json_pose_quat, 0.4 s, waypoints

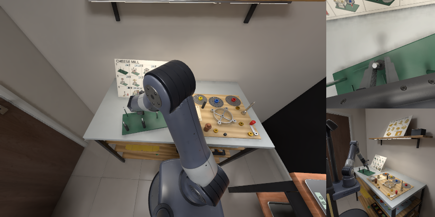R 485 320 70, 50 6 -86, 12 -99 1, 19. Base. Camera 16 157 680, 62 2 -78, 3 -100 0
{"arm": {"position": [0.485, 0.320, 0.070], "rotation": [0.013, -0.963, -0.060, -0.261], "gripper": 0.019}, "base": [0.000, 0.000, 0.000]}

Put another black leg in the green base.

{"arm": {"rotation": [0.011, -0.964, -0.056, -0.261], "gripper": 0.036}, "base": [0.001, 0.000, 0.001]}
